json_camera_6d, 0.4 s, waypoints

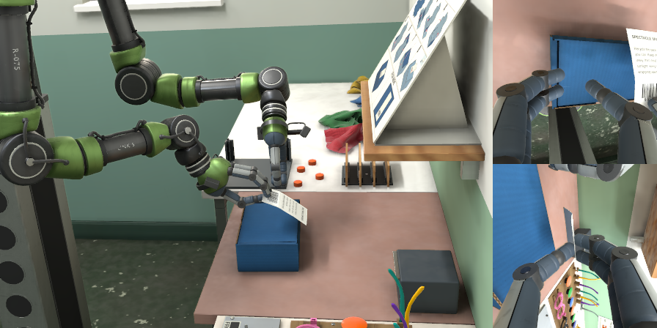R 39 66 1437, 94 33 4, 32 -86 -40, 0, tips 0 -7 146, 12 7 146, -12 7 147. L 77 39 1547, 7 99 15, -12 16 -98, 26, tips 0 22 145, 12 -21 146, -12 -21 147. Base. Camera 776, -7 -92 -39
{"right": {"position": [0.039, 0.066, 1.437], "rotation": [0.100, -0.391, 0.915, 0.317, -0.859, -0.402], "gripper": 0.000, "thumb": [0.000, -0.007, 0.146], "index": [0.012, 0.007, 0.146], "middle": [-0.012, 0.007, 0.147]}, "left": {"position": [0.077, 0.039, 1.547], "rotation": [0.991, -0.055, -0.126, -0.116, 0.158, -0.981], "gripper": 0.026, "thumb": [0.000, 0.022, 0.145], "index": [0.012, -0.021, 0.146], "middle": [-0.012, -0.021, 0.147]}, "base": [0.000, 0.000, 0.000]}

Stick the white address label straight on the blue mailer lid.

{"right": {"position": [0.003, 0.110, 1.470], "rotation": [0.099, -0.391, 0.915, 0.427, -0.814, -0.394], "gripper": 0.000, "thumb": [0.000, -0.003, 0.144], "index": [0.012, 0.005, 0.147], "middle": [-0.012, 0.004, 0.146]}, "left": {"position": [0.077, 0.039, 1.547], "rotation": [0.991, -0.055, -0.126, -0.116, 0.159, -0.981], "gripper": 0.026, "thumb": [0.000, 0.022, 0.145], "index": [0.012, -0.022, 0.147], "middle": [-0.012, -0.021, 0.147]}, "base": [0.000, 0.000, 0.000]}
